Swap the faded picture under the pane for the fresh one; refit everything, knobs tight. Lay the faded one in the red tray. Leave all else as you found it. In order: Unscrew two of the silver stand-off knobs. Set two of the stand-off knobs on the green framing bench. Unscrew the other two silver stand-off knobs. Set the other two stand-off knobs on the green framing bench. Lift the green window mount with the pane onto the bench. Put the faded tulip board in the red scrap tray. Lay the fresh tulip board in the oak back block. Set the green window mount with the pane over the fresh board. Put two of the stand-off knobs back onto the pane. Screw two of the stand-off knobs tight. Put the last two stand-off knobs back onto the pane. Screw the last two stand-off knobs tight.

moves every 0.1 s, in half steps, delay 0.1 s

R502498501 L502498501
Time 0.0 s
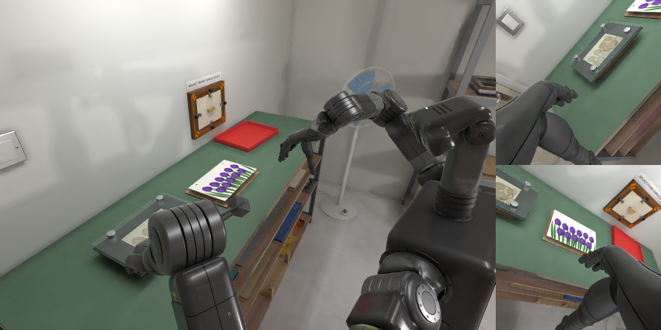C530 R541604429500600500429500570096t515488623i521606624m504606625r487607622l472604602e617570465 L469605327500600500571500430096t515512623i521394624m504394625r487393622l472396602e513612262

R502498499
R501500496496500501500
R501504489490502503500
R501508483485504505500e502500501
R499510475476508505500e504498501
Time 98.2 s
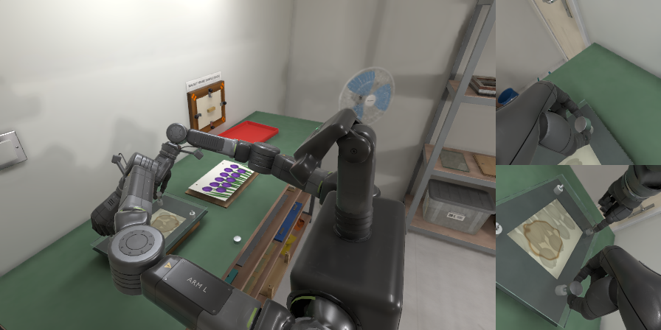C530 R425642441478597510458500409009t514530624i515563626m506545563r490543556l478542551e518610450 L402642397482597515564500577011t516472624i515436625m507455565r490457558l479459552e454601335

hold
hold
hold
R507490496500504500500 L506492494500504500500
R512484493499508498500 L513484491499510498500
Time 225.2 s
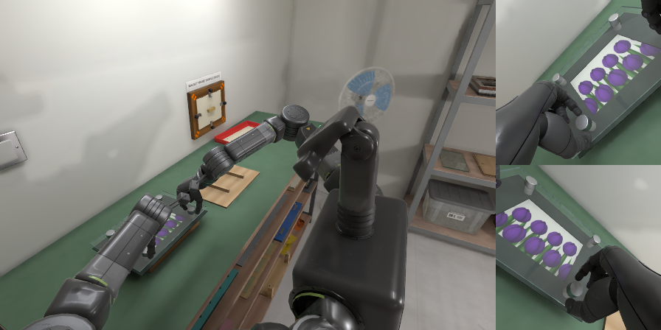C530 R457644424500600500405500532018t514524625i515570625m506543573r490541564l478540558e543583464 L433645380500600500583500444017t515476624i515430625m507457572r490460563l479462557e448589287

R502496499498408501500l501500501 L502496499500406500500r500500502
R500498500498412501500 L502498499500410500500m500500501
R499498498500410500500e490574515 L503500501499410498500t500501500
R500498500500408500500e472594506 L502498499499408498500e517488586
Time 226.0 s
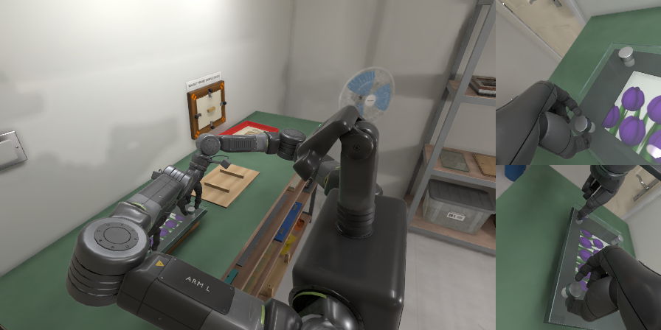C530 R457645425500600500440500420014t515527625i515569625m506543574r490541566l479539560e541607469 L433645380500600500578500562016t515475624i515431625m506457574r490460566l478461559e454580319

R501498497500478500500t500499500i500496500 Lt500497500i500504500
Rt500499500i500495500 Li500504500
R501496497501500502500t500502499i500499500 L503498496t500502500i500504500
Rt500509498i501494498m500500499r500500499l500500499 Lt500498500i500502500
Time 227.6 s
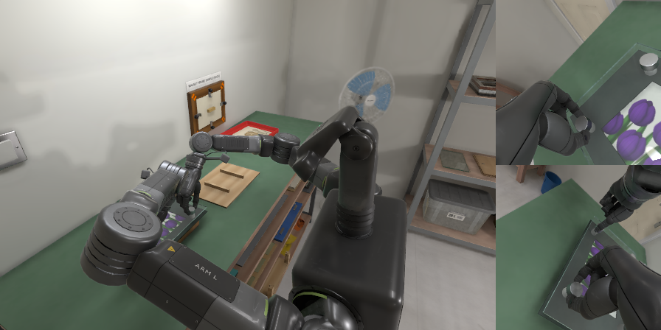C530 R457645425500600500459500409009t516530625i515564625m506543564r490541558l479540552e538608467 L434645380500600500563500577009t515471624i516437625m507456566r491459558l479459553e455578323

R501494497500588500500m500501499r499501499e545460519 L503496496502586499500t502491498i501511497
R501494497500594500500i502486496r499501499 L501498497502594499500t501495499i500507498m500499499r499498499
R501494497500596500500t501515495 L501498497500596500500m500499500r500499500l500500501e486500416
R501496497500594500500 L501498497500594500500
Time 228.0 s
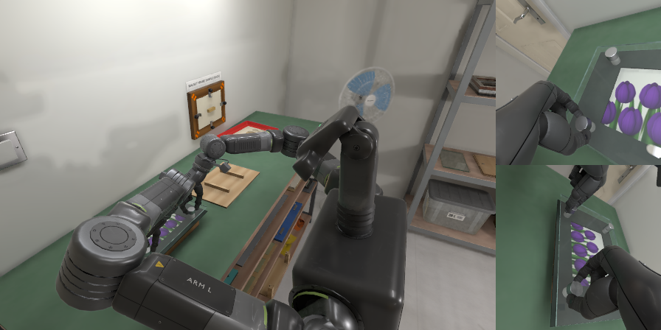C530 R457645424501600500416501446009t515530624i515564625m506545563r490542556l478541551e546602471 L434645380500600500595500530010t516471624i515436625m507455563r490458556l478458551e453577311

R501494497500596500500e490448485 L502496499500594500500t498494498m500500501e491512412
R501494497501598502500 L504498498500596500500t498492498i501509498
R502494499501600502500e458456468 L503498496500598500500e493530413
R500496500500600500500 L503498496502598499500t500490498i502512497l500500499
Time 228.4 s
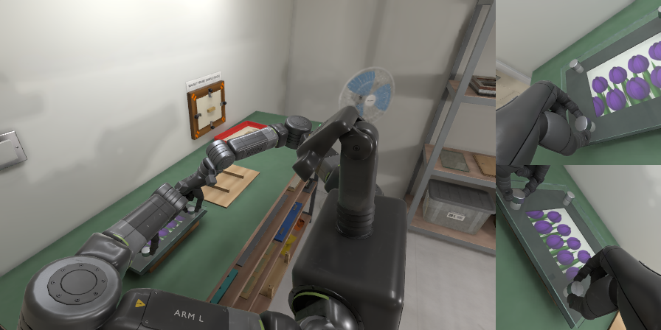C530 R457645424501600500400501507009t514531624i516564625m506545563r490543556l478541551e546593469 L433645380500600499594500467011t516471624i515436625m507455564r490458557l478458552e451579294

R500494500500596500500 L504498498502596499500t500489497i503514496m500500499r500499499e498534433
R502494499500594500500t503514496i502485495 L502498499502592499500t500488496i503517494
R504494500501590502500e434478445 L502498499500588500500t500487496
R504496500500588500500 L503496501500588500500e488558482
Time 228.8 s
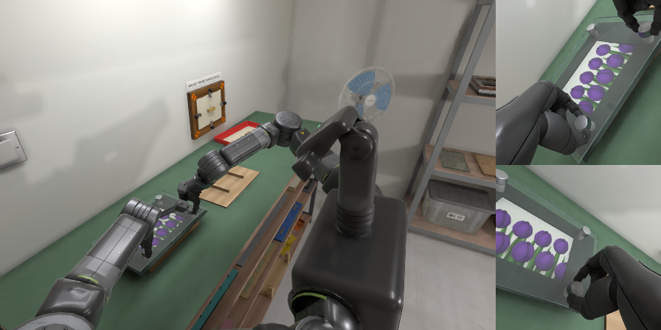C530 R456645424500600500425500567009t515531624i516565625m506545563r490543556l478541551e535588461 L433645380500600500554500416009t516469624i516435626m507455563r490457556l478458551e450586281

R504494500500590500500 L504496500500590500500i502516495e480580502
R504496498502592499500e442480431 L504496498501592497500t499487496e476602522
R504496500502592499500e447466424 L504496498501594497500e478596544
R504494500500588500500e454478432 L504496498502590499500
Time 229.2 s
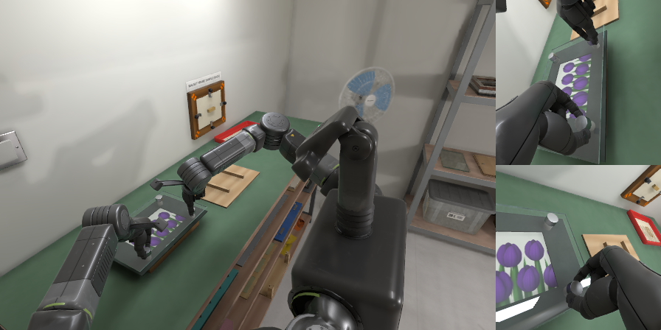C530 R456645424500600500478500598009t516531624i516564625m506545563r490543556l478541551e523585449 L433645380500600500497500400009t516470624i515436625m507455563r490457556l478458551e447600281

R504494500500578500500t500510497i501490497e463492445 L504496500501578502500t500491498i502512497
R504494500500552500500t500503499i500497499 L504496500501552502500t500498499i500504499
R503494501500526500500t500499500i500501500 L504496500498526501500t500501500i500499500
Rt500499500i500501500 L504496500498510501500t500501500
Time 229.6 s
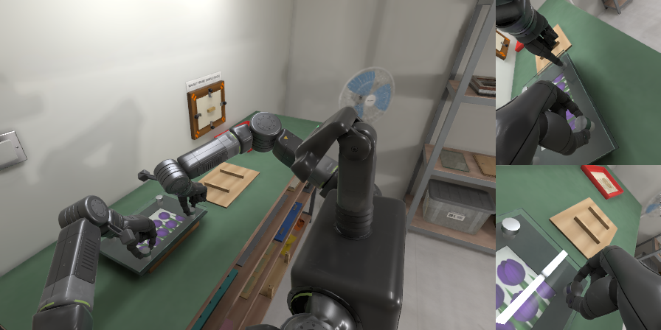C530 R456645424500600500526500596009t516531624i516565625m506545563r490543556l478541551e516581438 L433645380500600500450500413010t515470624i515436625m507455563r490457556l478458551e445609290

R504498500500494500500t500499500i500501500 L504496500500496500500t500502500i500499500
R503498501500466500500t500498500i500502500 L503498501500466500500t500502500i500498500
R503498501500438500500t500495500i500504500m500499502r500499502l500499502e530482529 L500498500500438500500t501504500i500496500
R503498501500416500500m500499506r500499504l500499503 L503498501498416501500t500503500e512468446
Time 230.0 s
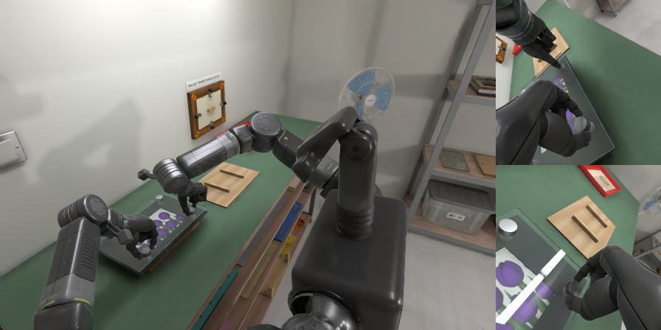C530 R457644424500600500525500597013t516528624i516568626m506545563r490543556l478541551e516581439 L434645380500600500451500413014t515473624i515433626m507455563r490457556l478458551e445609289

R503498501501408502500t499496500i499501500m500498507r501497504 L503496501501408502500m500501505r500502504l501502504
R504500503500404500500m500500506r500499506l501499506 L505498502500404500500t500501500m500501506r500501503l500501503
R503498501498406501500t499499500m500500505r500500504e559500559 L504496503502406499500m500500506r500502506l501502506
R503498501498406501500m500501503r500500504 L502496504500406500500m499500506r500501504l500500503e505456502
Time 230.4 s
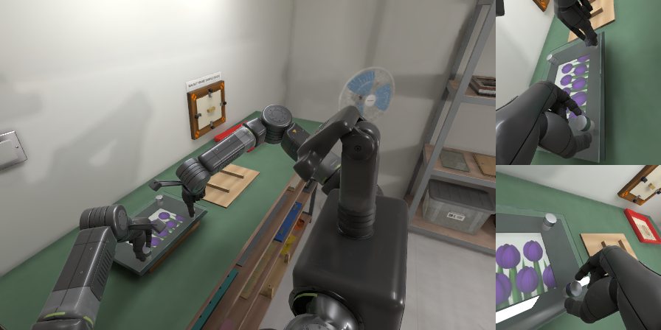C530 R457644424500600500465500594019t515523624i515571626m506543570r490540561l478540555e526578449 L434645380500600500509500400018t515476624i515430626m507456567r490458559l478460553e447602279

R503498501498404501500m500500502r500500502 L503498501500404500500m499500505r500500504l500500503e503452523
R503496501500404500500m500500502r500500502l500500501 L503496501500402500500m500501503r500500502l500500502
R503496501500404500500 L503496501501400502500m500500502r500500502
R503500501500404500500e555526543 L501498502501402502500r500500502l501500501e495470571
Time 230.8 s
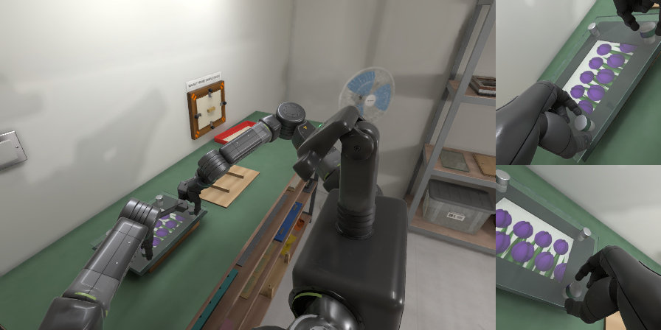C530 R456644424500600500415500553019t515523624i515571626m507543573r490540565l479540559e539580460 L434645380500600500568499426018t515476624i515429626m506457573r490459564l478460558e448594282

R503500501498404501500 L501498502500402500500r500500502l501500501
R501498502498408501500 L500496500500406500500r500501501
R501498502498414501500 L502498499499412498500e505482584
R500496500498416501500e500556516 L502498499499414498500
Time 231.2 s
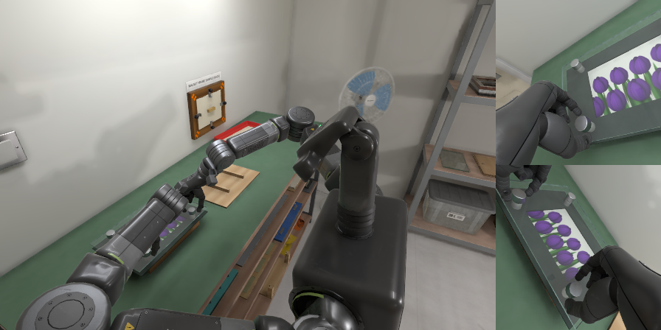C530 R457644424501600500401501490019t515523624i515570626m507543574r490540566l478540559e548587468 L433644380500600501599500484018t515476624i515429626m506457574r490459566l479461559e447589297

R501496497500412500500e482586512 L504498498499410498500e515486585
R502498499500406500500e462604502 L504500498498408501500e523470588
R502500499500408500500t500505500i500494500e452588487 L502498499498410501500t500496500i500506500e536454583
R502498499498412501500 L502496499498414501500e535460572
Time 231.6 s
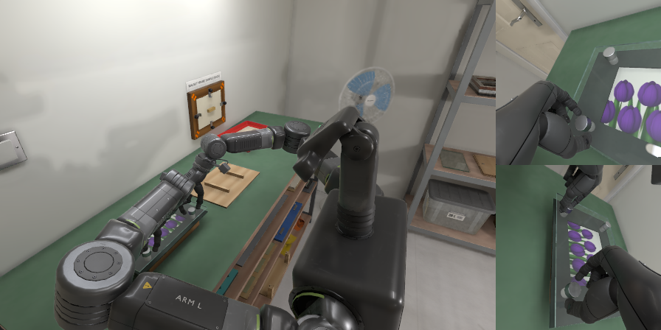C530 R457644424501600500423501436019t515523624i515570626m507543574r490540566l478540559e545602470 L434645380500600500591500543018t515476624i515429626m506457574r490460566l479461559e450585313

R503498496501434502500t500505500i501493500 L501496497500436500500t500496500i500506499
R503498496501464502500t500504500i500498500 L501498497500466500500t500497500i500502499
Rt500504500 Lt500497500
Rt500503499i501493498 Lt500499500i500503500
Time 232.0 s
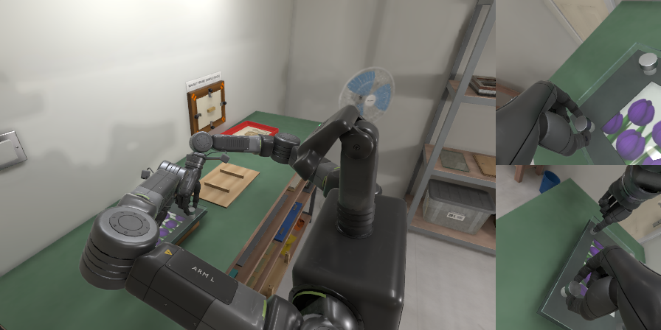C530 R457644424500600500458500409012t515528624i515566626m507543574r490540566l478540559e537609467 L433645380500600500564500577012t515472624i515434625m506457574r490460566l479461559e455581323

Rt501508497i502487496m500500498r500500498l501500498 Lt500493498i501509498m500500498r500500499l500500499
R501498497t501514496i503482495m500500497r500500497 Lt501488497i502515496m500500497r500500497l500500497
Rt501515496i503482495m500500497r500500497l501500497 Lt501486496i502516495m500500497
R502498499500516500500m500500497r500500497 L504496498500516500500t501485496i502516495m500500497r500500497l501499498e503488494
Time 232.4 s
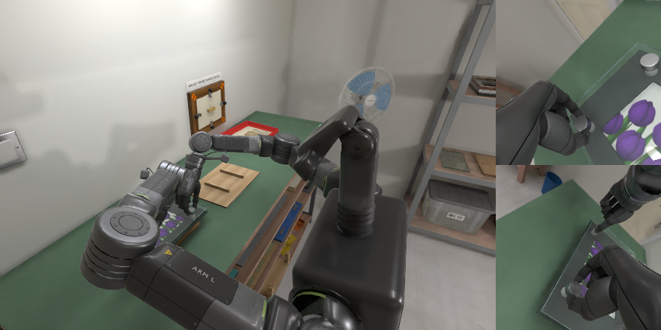C530 R457644424500600500459500409009t515529624i515564626m507543572r490540564l479540558e537609467 L433645380500600499563500578009t515471624i515436625m506457572r490460564l479461558e455581324

R502498499500544500500m500500497r500500497l500500498 L502496499500544500500m500500497r500500497l501499498e507468476
R502498499500572500500m500500497r500500497l500500498e545480524 L502496499502572499500m500500497l501499498
R503498501500588500500m500500497r500500497l500500498e548462522 L502496499502588499500m500500497r500500497l500500498
R502500499500594500500 L501496497501594502500
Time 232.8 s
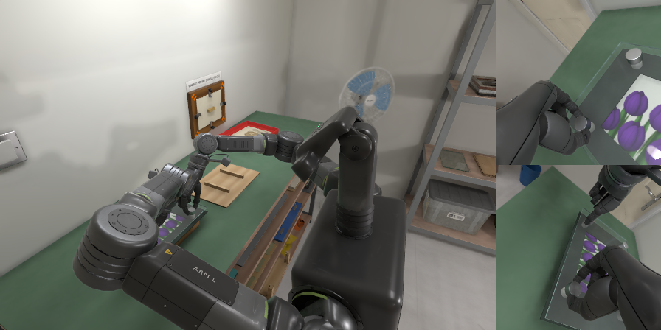C530 R457644424500600500437500422009t514529624i516563626m507543569r490540560l479540555e542607469 L434645380500600499581500559008t516470624i515436625m506456568r490460561l479459555e455576319

R502500499500596500500t503515495m500500497r500501498l500501498 L502496499501594502500m500500497r500499497l500500498
R502498499500594500500e509450495 L502496499500594500500
R502498499500594500500m500500497r500501498l500501498e491442484 L502496499500594500500
R502498499500598500500 L502496499502596499500m500499498r499499499l500499499
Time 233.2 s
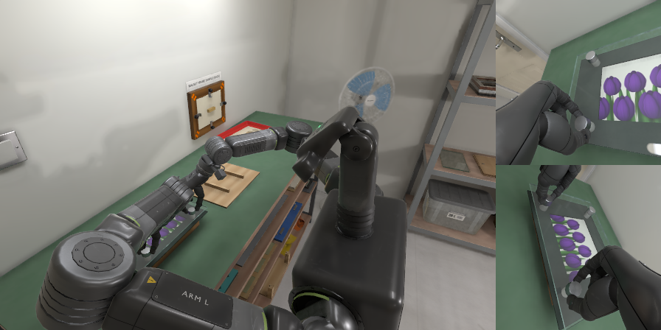C530 R457645424500600500403500475009t515530624i516563626m507543565r490541558l478541553e548598471 L433645380500600499600500498009t516470624i515436625m506456565r490459558l479459552e452576303

R502498499500602500500 L502496499502598499500
R501498497500598500500m500502499r499502499l500501499 L502496499502596499500
R501498497500596500500e436470453 L504496498501596502500r500499499e498534437
R502498499500594500500 L504496498501592502500
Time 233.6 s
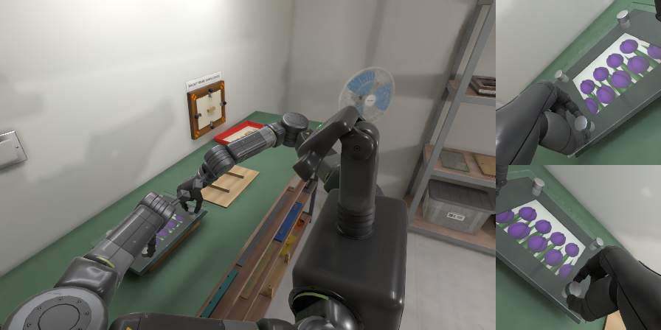C530 R457645424500600500408500540010t515529624i516563626m507544563r490542556l478541551e541590466 L433645380501600500578499438009t516470624i515436625m506455563r490458557l478458552e450583286

R502498499500590500500 L502496499500590500500
R502498499502590499500 L503496501502588499500e488558482
R502498499502590499500e435492440 L503496501502590499500e480580502
R501498497499594498500t504515496i502485495e442476427 L503496501500594500500e477598521
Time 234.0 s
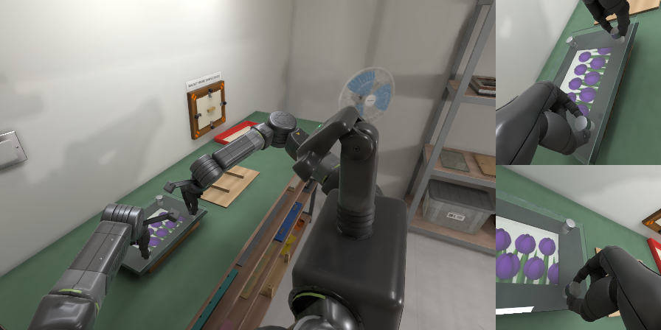C530 R457645425499600500442500582011t515529624i516563626m507545563r490543556l478542551e529586456 L433645380500600499535499406009t516470624i515436625m506455563r490458556l478458551e449591279

R502498499499594498500e447464424 L503496501500596500500e479588541
R502496499500590500500 L504496500501590502500
R502496499500578500500t503511497i501489496e460494442 L504496500501578502500t500490497i502511497
R502498499497552499500t501503499i501497499 L504496500500552500500t500497499i500503499
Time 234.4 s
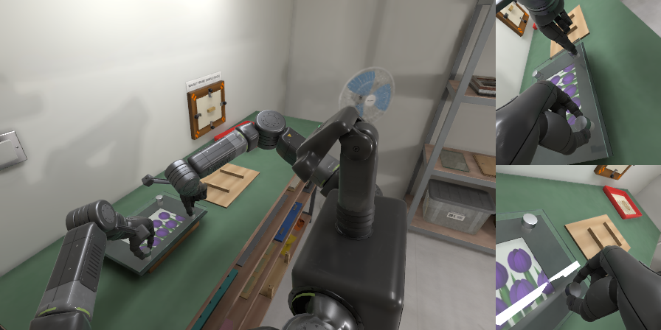C530 R457645425500600501501499600011t515529624i516563626m507545563r490543556l478542551e519581442 L433645380501600500473500404009t516470624i515436625m506455563r490458556l478458551e445606285

R501498497497526499500t500499500i500501500 L504496500500526500500t500501500i500499500
R504498498t500499500i500501500 Lt500501500i500499500
R503498496498496501500t501498500i500502500 L503496501500496500500t500502500i500499500
R502498499498468501500t501498500 L501498502500468500500t500502500i500498500
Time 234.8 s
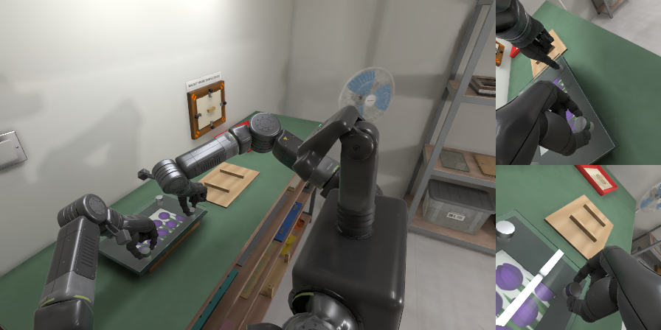C530 R457644424500600501532499595013t514527624i515565626m507545563r490543556l478542551e515582438 L434645380500600500445500417012t515471624i515434626m506455563r490458556l478458551e445608291

R502498499498438501500t500495500i500506500m500499502r500499502l500499501e528480526 L500498500498438501500t500504500i500496500m500500502r500501502l500501501
R504498500500416500500t500497500i500506499m500498506r500498504l500498504 L504496498499416503500t500504500m500501506r500501504e511468444
R504496500500408500500i500503499m500498507r500499503l501497504 L504496500501408502500m500502507l500502505
R503496501500406500500m499499507r500499506l501499505 L505496502503404501500m500501507r500501506l500500504e514452463
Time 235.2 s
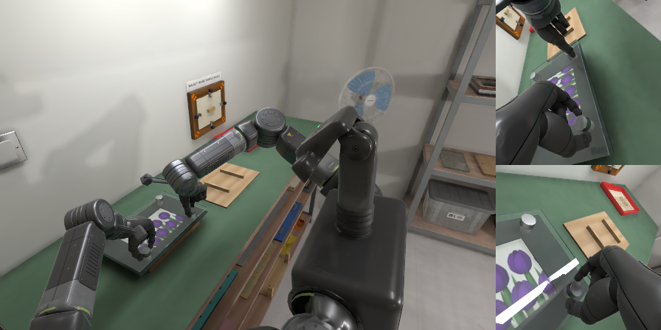C530 R456645424500600500497500600019t514523624i515570626m507544565r490542558l478541552e520578443 L433645380500600499477499403017t515475624i515430626m507456566r490459558l478459552e446605284

R503500501500408500500m499500505 L504500503502406499500m500500502l500501503
R503500501500408500500m500501504r500499504l500500503 L502498504500408500500m500500502r500501504l501500502
R503498501498408501500r500500502 L501498502500408500500m500500502r500500502e503456523
R503498501498408501500r500500502l501500502 L503496501500406500500r500500502l500500502
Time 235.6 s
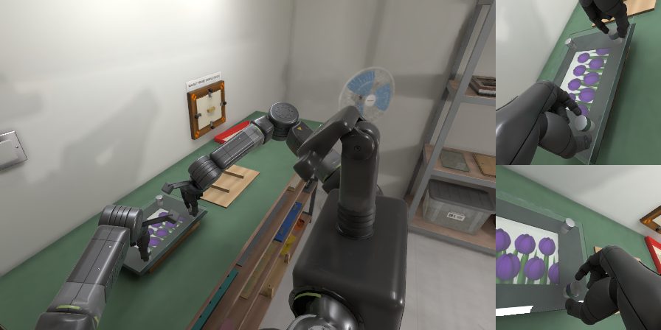C530 R457645424500600501438500578019t514523624i516571625m506543573r490540564l478539558e532578454 L433645380500600500539500408018t515477624i515429626m507457571r490460564l478461557e448597279

R504498503500408500500e562524551 L503496501500406500500m500499502l500500502e497458554
R503498501500406500500e557522542 L503498501500404500500
R503496501500404500500e549524535 L501498502500404500500
R501498502498408501500 L500498500500406500500
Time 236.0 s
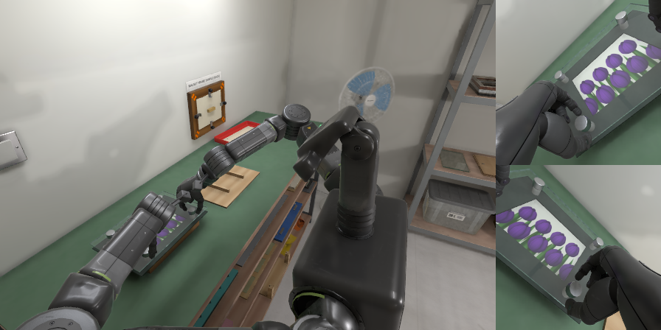C530 R457645424500600500403500525020t514523624i516571625m507544574r490540566l479539559e544583465 L434645380500600500587500450019t515477624i515429626m507457574r490460566l478460559e448589288

R501496502498410501500 L502496499500408500500
R502500499498414501500 L504500498500412500500
R499498498500412500500e484580513 L502498499500412500500e509494584
R499498498500408500500e466600505 L502500499499410498500e517478586
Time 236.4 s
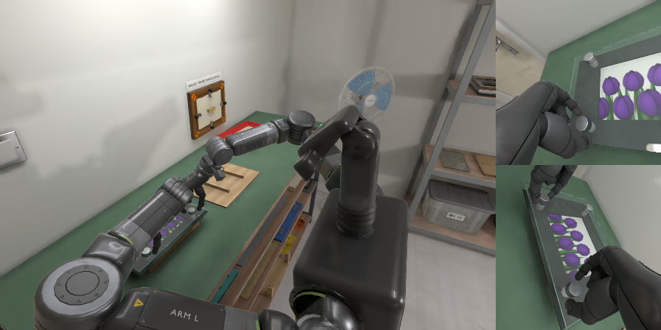C530 R457645424500600500404500472020t514523624i516571625m507544574r490540566l479539559e548591470 L433645380500600500600500502019t515477624i515429626m507456574r490460566l478460559e449586304

R502498499500408500500t501503501i500497501e452596492 L502498499499408498500t500496500i500505500e529460587
R504496498501412502500 L502496499500412500500i500506500e532466576
R503498496501428502500t501504500i500496500 L504496498498428501500t500496500i500506500
R503498496501456502500t500505500i500494500 L503498496500460500500t500496500
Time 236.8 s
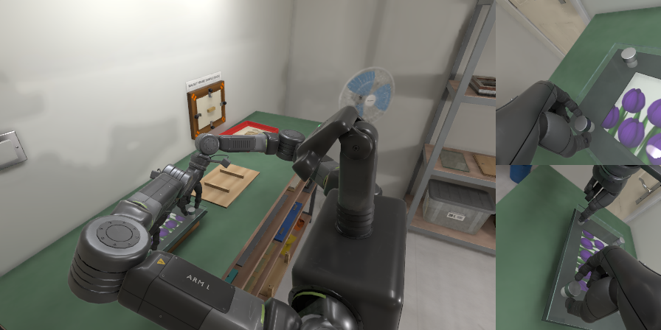C530 R457644425500600500443500418017t515525625i516569626m507544574r490540566l479539559e541607469 L434645380500600500576500565014t515474624i515433626m507456574r490460566l478460559e454580320

R501498497t500505500i500494500 Lt500496500i500501499e505498513
Rt500504500i500499500 Lt500496500
Ri500495498 Lt500496499i501507499
Rt501508498i501489497m500500498r500500498l500500499 Lt501491497i502514497m500500497r500500497l501500498
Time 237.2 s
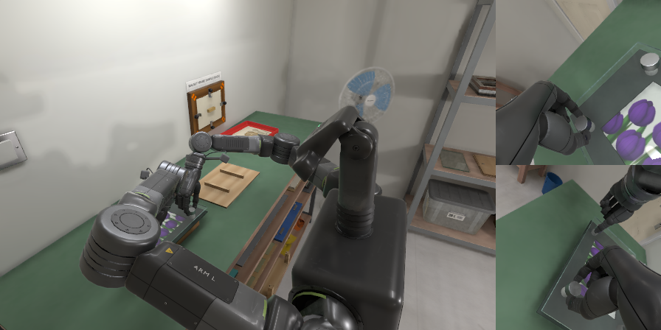C530 R457644424500600500460500408012t515528625i515565626m507544574r490540566l479539559e537609467 L434645380500600500563500578011t515471625i515434625m507456574r490460566l478460559e455579324

Rt501514496i502483495m500500497r500500497l500500497 L499498498500500500500t501486495i503519494
Rt502515495i503483495m500500497r500500497 Lm500500497r500500497l501500497
R502500499t501516495i503483495m500500497r500500497l501501497 L502496499t501485496i502517495m500500497r500500497
Rm500500497r500500497 Li502516495m500500497r500500497l500500498
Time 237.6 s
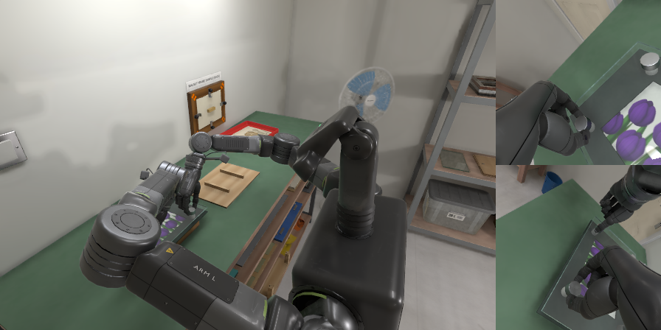C530 R457645424500600500459500409010t515529624i515564625m507544572r490540563l479539557e537609467 L434645380500600500563500578009t515470624i515437625m507456571r490460563l479460557e455579324

Rm500500497l501501498 Lm500500497r500500497l500500498
Rm500500497r500501497l500500498
Lm500500497r500499497l500499498
Rm500500497r500501497l500500498
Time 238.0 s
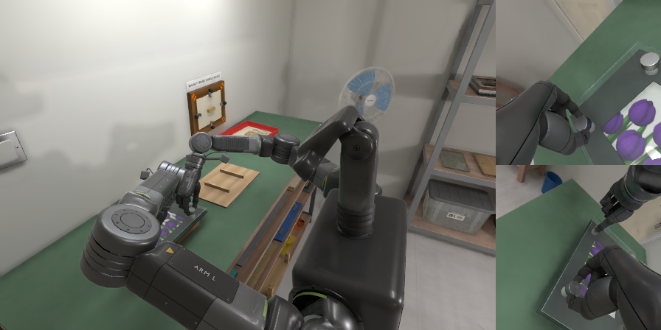C530 R457645424500600500459500409010t515530624i516564626m507544568r490540560l479541555e537609467 L434645380500600500563500578009t515470624i515437626m507456568r490460560l479460554e455579324

R502498499500514500500 L502496499500514500500m500500497r500499498l500499498
R502498499500542500500m500500497r500501498l500501498 L502496499500542500500
R502498499500568500500e545482524 L502494499500568500500m500499498r499499499l500499498
R503498501500586500500e548460522 L502494499500586500500
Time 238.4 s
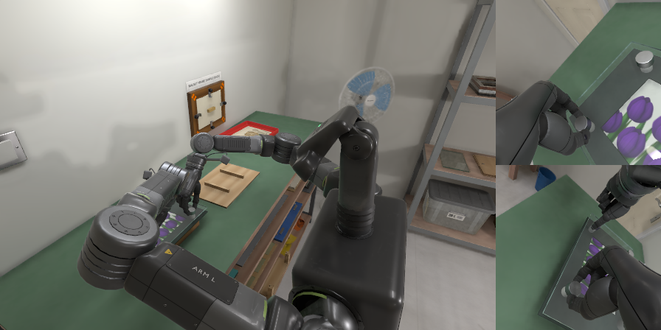C530 R457645424500600500449500414009t514530624i516563626m507544564r490542557l478541552e539608468 L434645380500600500571500570009t515470624i515437626m507456564r490459557l478459552e455579322

R503498501500592500500 L502496499500592500500
R502498499500596500500 L502496499503596501500r500499499
R502498499500594500500 L502496499503592501500e487508414
R502498499500596500500t504516495m500501499r499501499e489482492 L502496499500594500500
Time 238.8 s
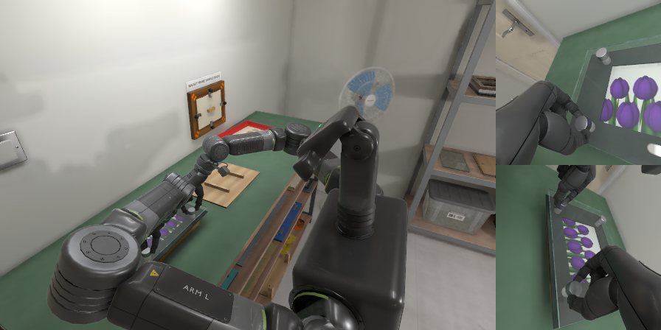C530 R457645424500600500409500458009t514530624i516564626m507544563r490542556l478541551e548600471 L434645380500600500599500516009t515470624i515437626m507455563r490458557l478458551e452578307

R502498499500602500500e466514487 L503496501500600500500
R502498499500606500500 L503496501500604500500e495526412
R502498499500594500500e443502470 L503494501502592499500
R502496499501576502500 L503494501502576499500
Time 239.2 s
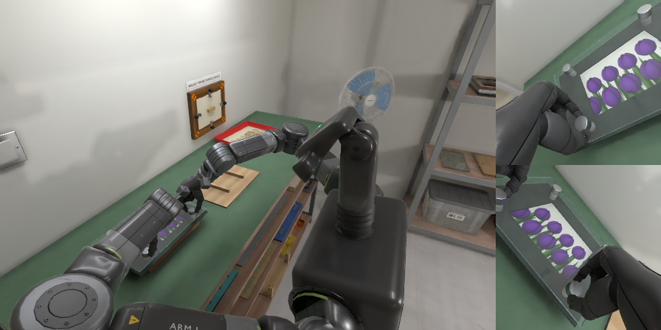C530 R457645424500600500403501524010t514530624i516563626m507545562r489543556l478541551e543599469 L433645380500600499588500452009t516470624i515437626m507455563r490458556l478458551e450581290

R502498499500558500500 L503496501503558501500
R503496501500546500500t503511497i501488497 L503494501501544502500t500489497i502512497r500499500
R503496501500530500500t501503499i500497499 L504494500500530500500t500497499i501503499r500499500
R503496501500516500500t500499500i500501500 L505494502500518500500t500501500i500499500r500501500
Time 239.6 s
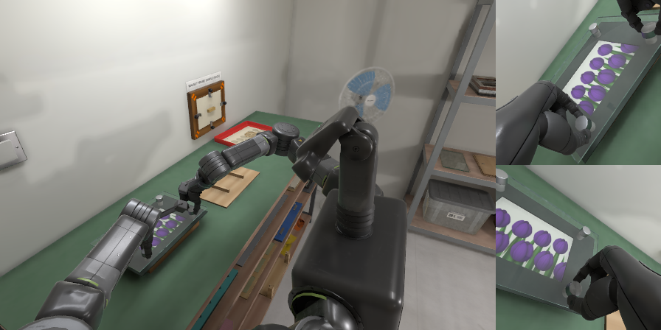C530 R457645424500600500422500563010t514530624i516563626m507545562r489543556l478541551e535598464 L433645380500600500559500419010t516470624i515436626m507455563r490458556l478458551e450586281

Ri500501500 Lt499501500i500499500r500501500
R503498501500496500500t501499500i500502500 L503496501500498500500t499502500i500499500
R502498499500474500500t501498500i500502500 L502498499500484500500t500502500i500499500
R502498499500450500500t501495500i500506500m500499502r500499502l500500502 L502500499500472500500t500505500i500495500m500500502r500500502l500501501
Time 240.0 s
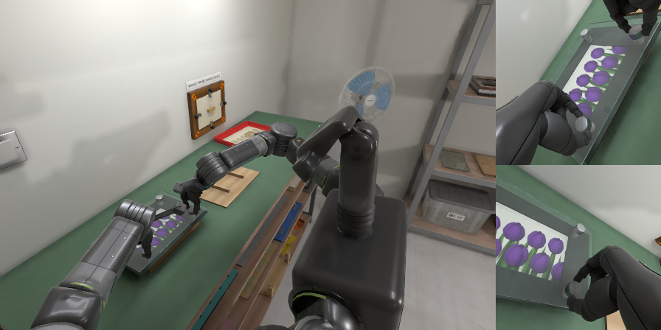C530 R457645424500600500426500568013t513527624i516566626m507545562r489543556l478541551e533598463 L434644380500600500553500415013t516472624i515434626m507455563r490458556l478458551e450587281

R503498501500426500500t501496500i500504500m500499507r500499504l500499503e549512532 L502500499500460500500t499504500i500496499m500501506r500500504l500502503e502478524
R503500501500416500500t501498500m500498507 L503500501500452500500m499502507r500501503l501502506
R503498501500420500500m499499507r500499506l501498505 L503496501498454501500m499501507r500501506
R503498501500434500500m499500505r500500504l501499504 L502498499498464501500m500500505
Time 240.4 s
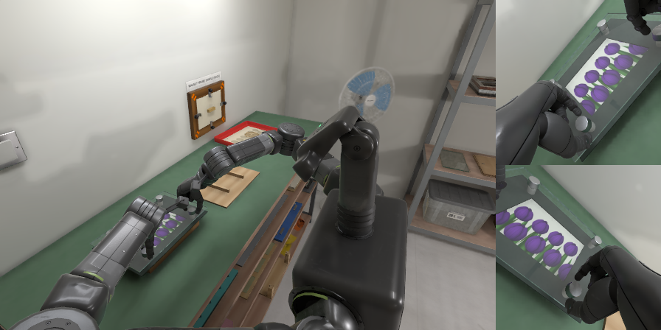C530 R457645424500600500405500530019t514523624i516570626m507544568r490542559l478541554e541600468 L433644380500600501572500431019t515477624i515430625m507456569r490459560l478460554e451583284

R500496500498462501500m500500502r500501503l500500503 L501498497500480500500m500500502r500501504l500500502
Ri499500499m500500502r500500502l500500502 L502500499500492500500m500500502r500500502l500500502
Lr500500502
Rl501500501 Ll500500502
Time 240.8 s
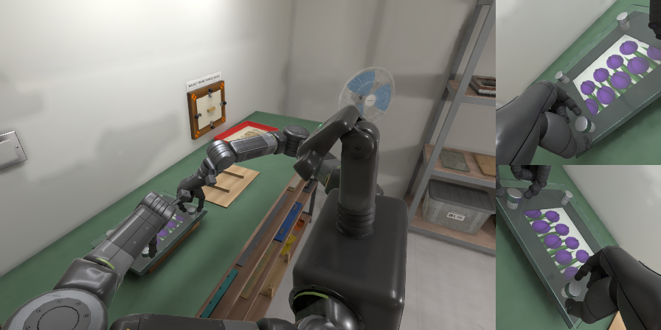C530 R457645425500600500400500500019t515523624i516570626m506543572r490542563l478540558e546603471 L434644380500600500583500444019t515477624i515429625m506457573r490460565l479461558e451582288

Rm500501501r500499501l501500501
hold
Rr500499501
R504498500
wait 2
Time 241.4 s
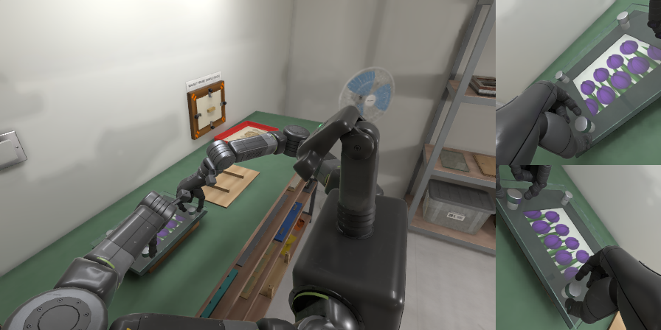C530 R457645425500600500400500500019t515523624i515571625m506544574r490540566l479539560e546603471 L434645380500600500583500444019t515477624i515429625m506457574r490460566l478461560e450582288

hold
R499498498t500503500i500498500 L501498497500502500500t500497500i500502500
R499500498503502501500t500505500i500496500 L501498497500504500500t500495500i500504500
Lt500495500
Rt500504500i500496500 Lt500496500i500504500
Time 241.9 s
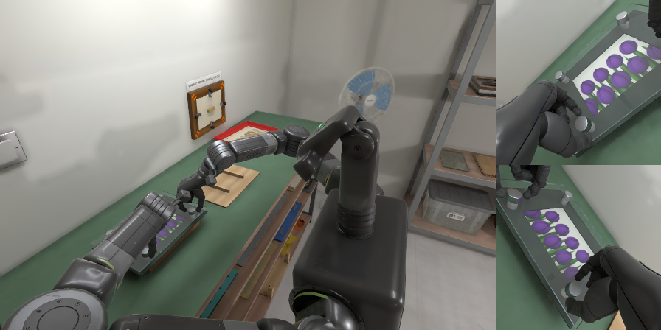C530 R457645425500600500400500501016t515526624i515569625m506544574r490540566l479539560e546603471 L433645380500600500582500443016t515474624i515431625m506457574r490460566l478461560e450582287

Rt500504500i500496500 L502498499t500496500i500504500
Rt500499500i500496500 Lt500501500i500504500
Ri500496500 Lt500499500i500501500
R502498499500502500500t501505499 L502500499500502500500t500491498i501507498m500499499r500500499l501500499
